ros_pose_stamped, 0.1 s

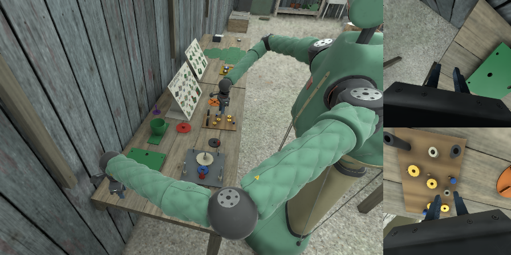R 550 -324 67, 0 0 -100, 47 -88 0, 30. L 891 479 122, 0 0 -100, 33 -94 0, 30. Base. Camera 484 890 944, 17 -73 -66, -97 -24 2
right_pose: {position: {x: 0.5498, y: -0.3244, z: 0.0669}, orientation: {x: -0.970, y: -0.243, z: -0.002, w: 0.000}}
right_gripper: {position: 0.0302}
left_pose: {position: {x: 0.8913, y: 0.4791, z: 0.1218}, orientation: {x: 0.986, y: 0.167, z: 0.000, w: 0.001}}
left_gripper: {position: 0.0301}
base: {forward: 0.0000, left: 0.0000, turn_left: 0.000}

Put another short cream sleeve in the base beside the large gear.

right_pose: {position: {x: 0.5502, y: -0.3243, z: 0.0639}, orientation: {x: -0.970, y: -0.243, z: -0.002, w: 0.001}}
left_pose: {position: {x: 0.8913, y: 0.4792, z: 0.1218}, orientation: {x: 0.986, y: 0.167, z: 0.000, w: 0.001}}
